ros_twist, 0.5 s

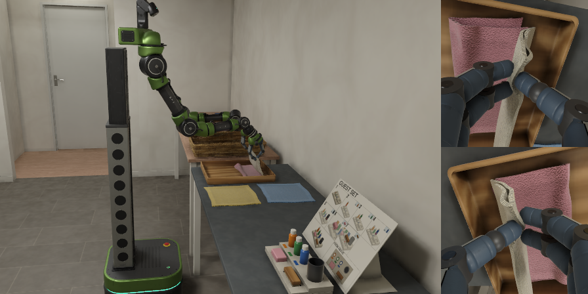R 694 -90 942, 14 0 -99, -99 9 -14, 0, tips 0 -2 141, 12 13 145, -12 13 145. L 695 108 945, 14 0 -99, 99 9 14, 0, tips 0 9 146, 12 -8 146, -12 -8 147. Base. Camera 81 -2200 1632, 17 95 -28, 98 -17 3

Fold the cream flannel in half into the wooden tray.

right_twist: {linear: {x: 0.010, y: 0.001, z: -0.028}, angular: {x: 0.00, y: -0.01, z: 0.00}}
right_gripper: {position: 0.000}
right_thumb: {thumb_x: 0.000, thumb_y: 0.000, thumb_z: 0.000}
right_index: {index_x: 0.000, index_y: 0.000, index_z: 0.000}
right_middle: {middle_x: 0.000, middle_y: 0.000, middle_z: 0.000}
left_twist: {linear: {x: 0.012, y: 0.000, z: -0.027}, angular: {x: 0.00, y: 0.00, z: 0.00}}
left_gripper: {position: 0.000}
left_thumb: {thumb_x: 0.000, thumb_y: 0.000, thumb_z: 0.000}
left_index: {index_x: 0.000, index_y: 0.000, index_z: 0.000}
left_middle: {middle_x: 0.000, middle_y: 0.000, middle_z: 0.000}
cmd_vel: {linear: {x: 0.000, y: 0.000}, angular: {z: 0.000}}
